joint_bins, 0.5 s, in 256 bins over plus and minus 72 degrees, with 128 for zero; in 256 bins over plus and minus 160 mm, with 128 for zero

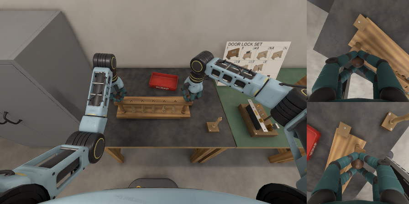R joints 69 37 -80 82 74 -85 -161, 529 -187 194, -1 0 -100, -90 -43 1, 0, tips 20 -5 130, 19 9 130, -19 6 130, -19 -9 129. L joints 32 -5 -5 82 -2 -115 132, 530 183 194, 0 0 -100, 59 -81 0, 0, tips 19 7 130, 19 -8 130, -19 -8 130, -19 8 130. Torso joints 822. Base. Head 0 55. Camera 127 0 731, 57 0 -82, 0 -100 0

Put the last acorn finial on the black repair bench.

127 141 129 153 129 124 139 0 128 125 130 128 132 130 128 131 131 128 124 130 125 163 96 153 178 123 165 0 128 129 129 128 126 129 128 126 129 128 130 129 128 128 128 128 128 128
